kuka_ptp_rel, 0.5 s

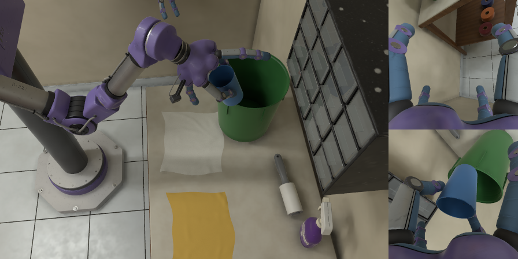R joints 44 5 100 47 -123 -47, 771 -293 386, 71 -1 -71, 1 100 -1, 60, tips 0 -38 179, 132 0 168, 0 42 179, -131 0 168. L joints 20 32 74 109 -91 49, 684 346 99, 42 -70 -58, -84 -54 5, 195, tips 0 110 179, 110 0 179, 0 -110 179, -110 0 179. Camera 627 -897 1214, 3 48 -87, 100 -9 -1

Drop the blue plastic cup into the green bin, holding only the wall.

R: PTP_REL {A1 5.83, A2 -11.32, A3 -12.90, A4 -21.83, A5 18.38, A6 -8.21}
R: GRIP(45.6)
L: PTP_REL {A1 -0.02, A2 -0.01, A3 0.07, A4 -0.04, A5 0.01, A6 0.05}
